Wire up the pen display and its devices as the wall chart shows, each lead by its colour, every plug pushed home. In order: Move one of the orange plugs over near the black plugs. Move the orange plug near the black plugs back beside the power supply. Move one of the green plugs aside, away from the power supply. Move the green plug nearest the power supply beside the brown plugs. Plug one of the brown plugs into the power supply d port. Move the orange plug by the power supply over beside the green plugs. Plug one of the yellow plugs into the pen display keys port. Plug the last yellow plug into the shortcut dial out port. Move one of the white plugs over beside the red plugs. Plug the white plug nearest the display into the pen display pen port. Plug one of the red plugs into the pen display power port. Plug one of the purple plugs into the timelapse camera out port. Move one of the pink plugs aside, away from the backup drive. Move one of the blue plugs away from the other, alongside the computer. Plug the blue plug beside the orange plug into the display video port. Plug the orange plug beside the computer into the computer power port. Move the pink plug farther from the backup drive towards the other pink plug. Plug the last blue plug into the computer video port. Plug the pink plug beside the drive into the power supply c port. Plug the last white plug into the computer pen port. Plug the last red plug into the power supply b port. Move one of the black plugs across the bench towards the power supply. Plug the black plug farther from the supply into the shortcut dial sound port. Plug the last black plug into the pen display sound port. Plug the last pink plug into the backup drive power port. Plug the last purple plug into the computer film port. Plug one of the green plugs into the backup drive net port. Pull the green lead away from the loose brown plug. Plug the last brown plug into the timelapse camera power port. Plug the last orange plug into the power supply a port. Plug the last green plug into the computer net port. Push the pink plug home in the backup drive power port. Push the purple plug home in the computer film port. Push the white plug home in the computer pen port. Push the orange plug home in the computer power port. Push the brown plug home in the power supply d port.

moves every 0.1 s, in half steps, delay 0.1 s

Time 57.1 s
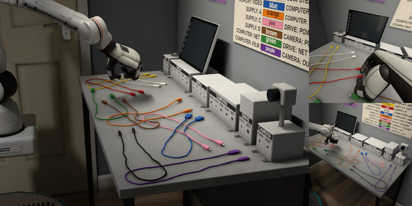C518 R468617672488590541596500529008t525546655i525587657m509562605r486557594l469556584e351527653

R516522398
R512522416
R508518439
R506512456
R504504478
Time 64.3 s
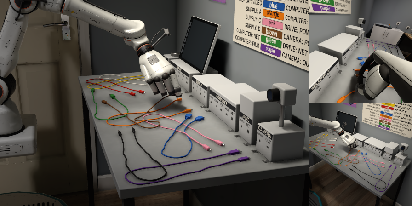C518 R520623637542590509520500402000t524552654i526579657m509564588r486562579l469560572e384535656

R501500502500504500500
Rt503520490i504481488
Rt502516493i503485491m500500499r499500499l500500499
R504500500t502511495i502489494r499501498l500501499
R535506506499502498500t502510495i502490494
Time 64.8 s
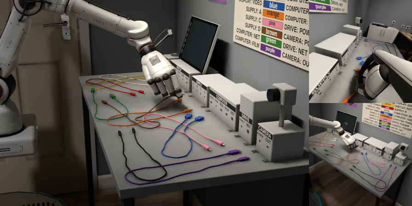C518 R520623638542590508518500402000t524552655i526579657m509564588r485562578l468560571e385535656

R567510514499504498500r500501500l501500500
R568512516501504497500t501511495i502489494m500500501r500500501l501499501
R550508512t502513494i503487493r500499501
R533502507501502497500t502515493i503485491
R522500504t502517492i503483490
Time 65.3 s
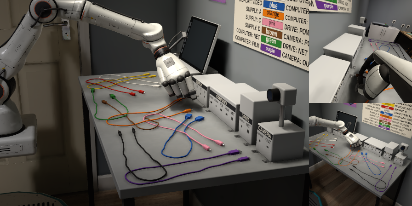C518 R535626641543590507515500401000t524552654i527579657m509564588r485561579l468560572e399544659

R511500503t503519490i503481488
Rt503519491i504482489
Rt502514494i502486492m500500499r500501499l500501499
R497498499499500498500t501510496i501490495r500501498
R499498498t502510496r500501499l501500500
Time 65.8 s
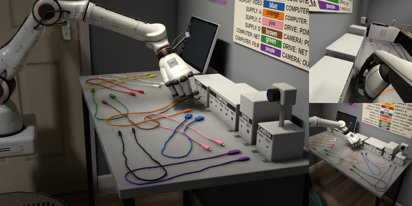C518 R537626641544590506515500401000t523552654i526579657m509564588r486562578l468560571e400545659

Rm500500501
Rr500500501
hold
R498496501
hold
hold
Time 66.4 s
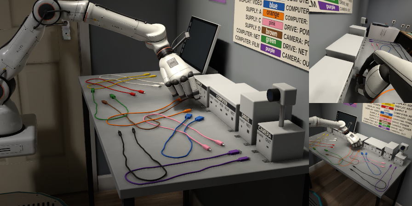C518 R537626641544590506515500401000t523552654i526579657m509564589r486562579l469560572e400545659

hold
R504498500
R510498501
R513500502
R512500501
hold
